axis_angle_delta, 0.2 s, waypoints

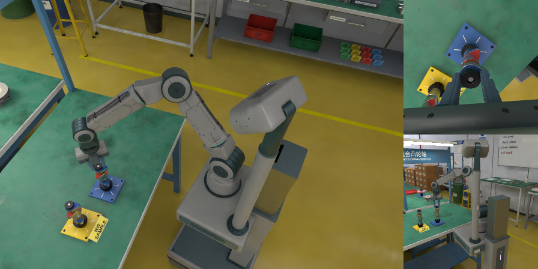R 512 246 193, -1 1 -100, -63 -78 0, 30. Base. Camera -97 639 1221, 25 -57 -79, -88 -46 6

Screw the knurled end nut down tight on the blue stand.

position: 0.0 0.0 0.0; rotation: -0.87 0.33 -0.37 0.1; gripper: 0.0
base: 0.0 0.0 0.0
